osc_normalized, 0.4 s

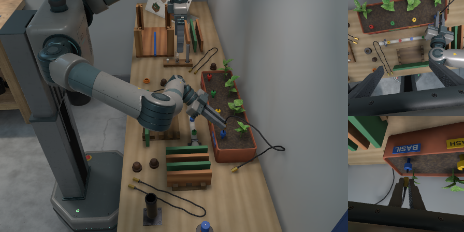R 693 -273 161, 76 -31 -57, 38 92 0, 15. L 520 -57 437, 0 0 -100, 0 -100 0, 128. Base. Camera 438 -1171 1055, 4 73 -68, 100 -6 0

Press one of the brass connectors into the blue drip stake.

[0.000, 0.002, -0.004, 0.004, -0.008, 0.008, 1.00, 0.000, 0.000, 0.000, 0.000, 0.000, 0.000, -1.00, 0.000, 0.000, 0.000]
